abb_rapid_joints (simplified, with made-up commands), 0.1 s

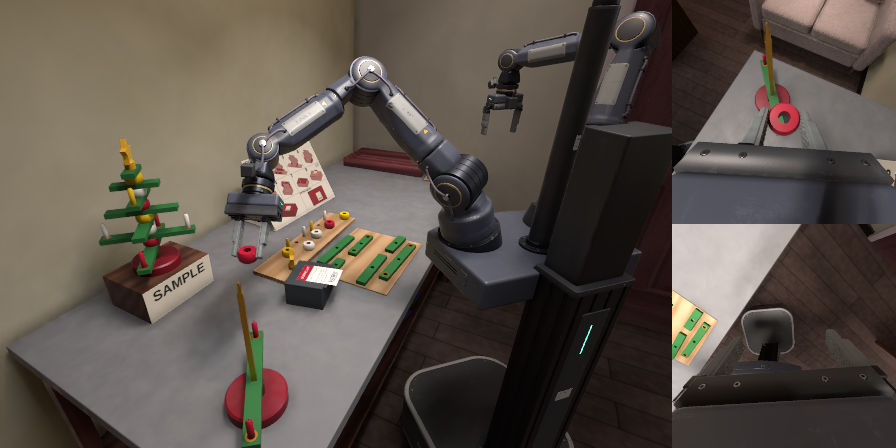R joints -10 11 9 97 -21 79 24, 407 -180 377, 0 0 -100, 0 -100 0, 110. L joints 32 36 -76 86 -5 43 -105, -3 724 277, -62 28 -73, 41 91 0, 40. Torso joints 576. Base. Camera -653 719 656, 86 -24 -45, -28 -96 -1
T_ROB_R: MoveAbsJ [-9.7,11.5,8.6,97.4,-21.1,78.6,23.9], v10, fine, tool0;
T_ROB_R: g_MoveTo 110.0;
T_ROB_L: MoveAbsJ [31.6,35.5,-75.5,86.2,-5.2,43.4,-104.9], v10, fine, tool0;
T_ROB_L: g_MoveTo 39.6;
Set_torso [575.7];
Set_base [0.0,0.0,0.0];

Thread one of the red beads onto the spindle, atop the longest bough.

T_ROB_L: MoveAbsJ [37.4,31.4,-74.5,83.4,-5.5,44.3,-110.3], v400, fine, tool0;
T_ROB_L: g_MoveTo 29.9;
Set_base [-0.1,0.1,0.0];
